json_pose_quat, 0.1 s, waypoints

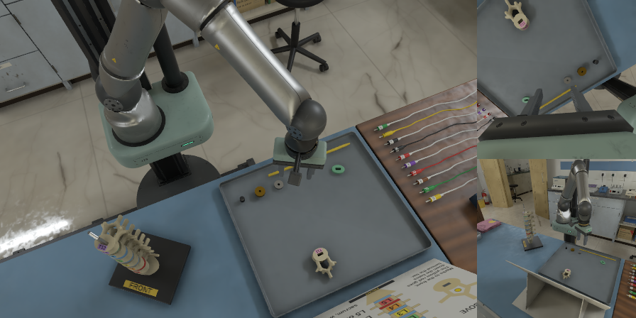R 417 334 146, -1 -1 -100, -51 -86 1, 56. Base. Camera 732 114 904, -47 12 -87, 37 92 -7
{"arm": {"position": [0.417, 0.334, 0.146], "rotation": [0.005, 0.965, -0.262, -0.002], "gripper": 0.056}, "base": [0.000, 0.000, 0.000]}

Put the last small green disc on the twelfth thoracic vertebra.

{"arm": {"position": [0.411, 0.401, 0.107], "rotation": [0.002, 0.958, -0.287, 0.000]}, "base": [0.000, -0.001, 0.000]}
